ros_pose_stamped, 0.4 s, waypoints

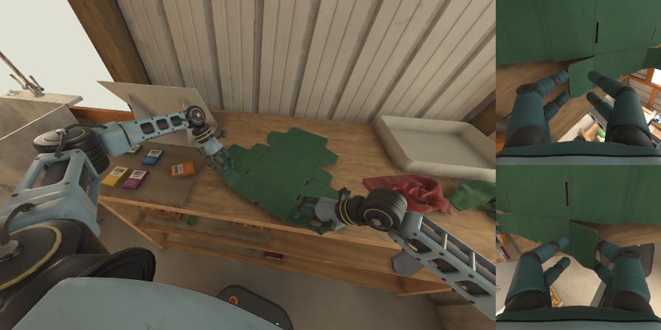R 405 -47 902, 13 53 -84, -21 -81 -55, 26, tips 18 -21 131, 19 22 131, -19 21 131, -19 -21 131. L 485 273 902, -13 -52 -84, -20 -82 54, 27, tips 19 21 131, 19 -22 131, -19 -22 131, -19 21 131. Base. Head 22 48. Camera 127 30 1396, 62 25 -74, 38 -93 0
right_pose: {position: {x: 0.4046, y: -0.0470, z: 0.9020}, orientation: {x: -0.951, y: 0.118, z: -0.034, w: 0.282}}
right_gripper: {position: 0.0263}
right_thumb: {thumb_x: 0.0184, thumb_y: -0.0210, thumb_z: 0.1310}
right_index: {index_x: 0.0186, index_y: 0.0216, index_z: 0.1312}
right_middle: {middle_x: -0.0186, middle_y: 0.0211, middle_z: 0.1310}
right_ring: {ring_x: -0.0186, ring_y: -0.0208, ring_z: 0.1310}
left_pose: {position: {x: 0.4847, y: 0.2729, z: 0.9023}, orientation: {x: 0.953, y: -0.115, z: -0.033, w: 0.279}}
left_gripper: {position: 0.0269}
left_thumb: {thumb_x: 0.0186, thumb_y: 0.0211, thumb_z: 0.1313}
left_index: {index_x: 0.0186, index_y: -0.0220, index_z: 0.1311}
left_middle: {middle_x: -0.0186, middle_y: -0.0216, middle_z: 0.1309}
left_ring: {ring_x: -0.0186, ring_y: 0.0209, ring_z: 0.1313}
base: {forward: 0.0000, left: 0.0000, turn_left: 0.000}
head: {pan: 0.385, tilt: 0.837}

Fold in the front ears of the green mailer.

right_pose: {position: {x: 0.4053, y: -0.0440, z: 0.9067}, orientation: {x: -0.951, y: 0.118, z: -0.034, w: 0.283}}
right_gripper: {position: 0.0248}
right_thumb: {thumb_x: 0.0184, thumb_y: -0.0213, thumb_z: 0.1311}
right_index: {index_x: 0.0186, index_y: 0.0208, index_z: 0.1311}
right_middle: {middle_x: -0.0186, middle_y: 0.0208, middle_z: 0.1312}
right_ring: {ring_x: -0.0186, ring_y: -0.0208, ring_z: 0.1312}
left_pose: {position: {x: 0.4843, y: 0.2704, z: 0.9069}, orientation: {x: 0.953, y: -0.111, z: -0.032, w: 0.280}}
left_gripper: {position: 0.0259}
left_index: {index_x: 0.0186, index_y: -0.0215, index_z: 0.1309}
left_middle: {middle_x: -0.0186, middle_y: -0.0215, middle_z: 0.1311}
left_ring: {ring_x: -0.0186, ring_y: 0.0206, ring_z: 0.1314}
base: {forward: 0.0002, left: -0.0004, turn_left: 0.000}
head: {pan: 0.383, tilt: 0.837}
